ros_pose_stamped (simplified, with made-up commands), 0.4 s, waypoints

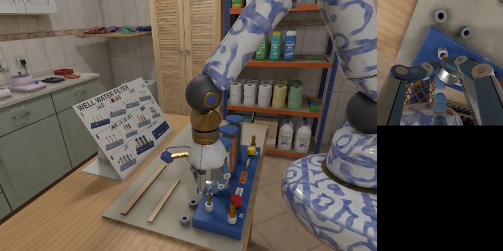R 403 169 921, 0 -8 -100, 2 -100 8, 11, tips 0 -9 144, 15 8 146, -13 7 146. Base. Camera 259 619 1308, 35 -84 -41, -93 -37 -4
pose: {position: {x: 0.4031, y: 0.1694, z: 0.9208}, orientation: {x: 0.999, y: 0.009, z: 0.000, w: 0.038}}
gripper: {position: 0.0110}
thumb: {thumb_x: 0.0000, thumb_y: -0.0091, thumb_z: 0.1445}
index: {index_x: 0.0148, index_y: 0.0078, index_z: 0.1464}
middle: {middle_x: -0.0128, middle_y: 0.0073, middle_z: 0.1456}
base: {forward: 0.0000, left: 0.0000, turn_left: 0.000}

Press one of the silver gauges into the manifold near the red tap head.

pose: {position: {x: 0.4022, y: 0.1738, z: 0.9086}, orientation: {x: 0.998, y: 0.017, z: 0.000, w: 0.063}}
gripper: {position: 0.0000}
thumb: {thumb_x: 0.0000, thumb_y: -0.0001, thumb_z: 0.1395}
index: {index_x: -0.0152, index_y: -0.0022, index_z: 0.1274}
middle: {middle_x: 0.0142, middle_y: 0.0003, middle_z: 0.1296}
